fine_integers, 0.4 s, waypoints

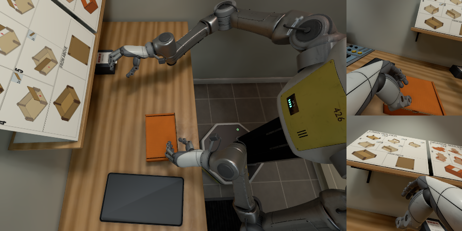R 768 -275 215, 60 41 -69, 79 -18 58, 57, tips 13 14 134, 25 87 136, 7 88 135, -11 89 131. L 537 43 165, 26 -65 -72, -91 -42 5, 30, tips 15 -28 134, 25 -73 135, 6 -74 135, -11 -75 131. Base. Camera 570 160 814, -4 -34 -94, -100 4 3
76787,-27512,21474,20019,19172,11752,5738,1262,1419,13390,2514,8732,13570,680,8822,13511,-1119,8863,13129,53717,4270,16500,21691,-13619,8383,2957,1484,-2785,13396,2478,-7331,13541,635,-7392,13505,-1127,-7480,13100,0,0,0

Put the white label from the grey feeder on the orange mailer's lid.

79632,-40895,16745,17843,17592,9180,5751,1225,1406,13388,2488,8711,13571,678,8825,13513,-1120,8883,13126,53709,4233,16469,21695,-13620,8378,2964,1477,-2733,13349,2476,-7385,13552,636,-7316,13503,-1130,-7473,13104,-13,3,0
